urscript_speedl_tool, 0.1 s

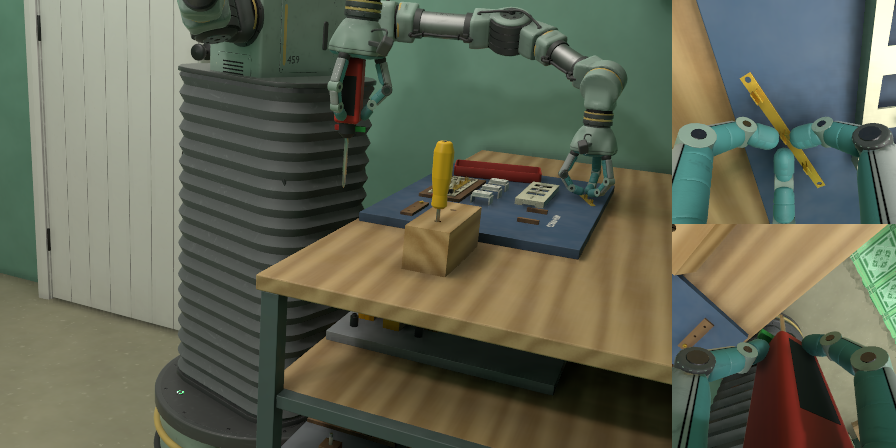R 33 162 1270, -6 100 0, -99 -6 8, 37, tips 0 -23 144, 24 12 146, -27 11 146. L 558 352 1588, 0 100 0, -100 0 5, 12, tips 0 14 133, 12 -7 132, -13 -7 133. Base. Camera 1180, 2 27 96, 100 -6 0

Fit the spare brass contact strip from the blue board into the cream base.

speedl(in_tool([0.000, 0.000, 0.000, 0.00, 0.00, 0.00]), a=5) # right
rq_move(215) # right
set_thumb([0.000, 0.000, 0.000]) # right
set_index([0.000, 0.000, 0.000]) # right
set_middle([0.000, 0.000, 0.000]) # right
speedl(in_tool([0.003, -0.004, 0.006, 0.00, 0.00, 0.00]), a=5) # left
rq_move(233) # left
set_thumb([0.000, 0.000, 0.000]) # left
set_index([0.000, 0.000, 0.000]) # left
set_middle([0.000, 0.000, 0.000]) # left
set_base([0.000, 0.000, 0.00])
